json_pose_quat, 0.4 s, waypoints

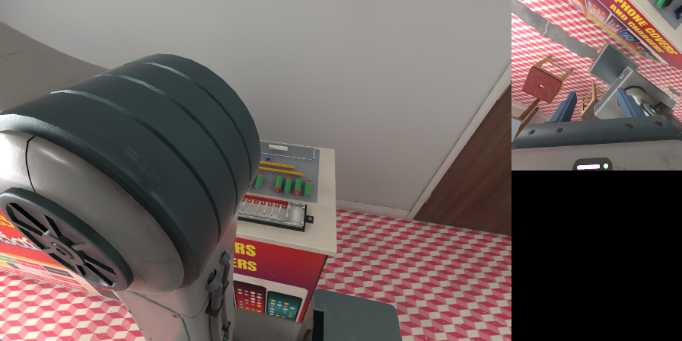R 351 -56 258, -6 2 -100, -77 -63 3, 70. Base. Head -77 42. Camera -59 69 584, 16 -72 -68, -98 -22 0
{"arm": {"position": [0.351, -0.056, 0.258], "rotation": [0.004, 0.903, -0.428, -0.033], "gripper": 0.070}, "base": [0.000, 0.000, 0.000], "head": [-1.351, 0.742]}

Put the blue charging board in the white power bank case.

{"arm": {"position": [0.299, -0.152, 0.208], "rotation": [0.033, 0.664, -0.745, -0.052], "gripper": 0.061}}
